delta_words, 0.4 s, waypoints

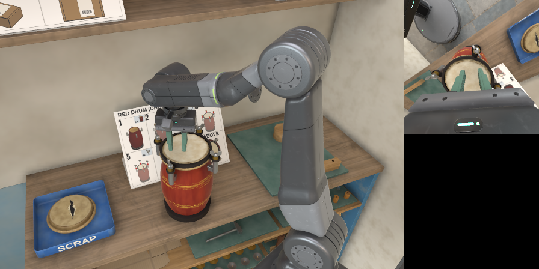R -71 648 771, 1 100 0, -100 1 9, 30. Base. Camera 967, 0 62 79, 100 0 0

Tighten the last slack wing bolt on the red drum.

R left 20 down 1 near 45 ccw 30 B500500500
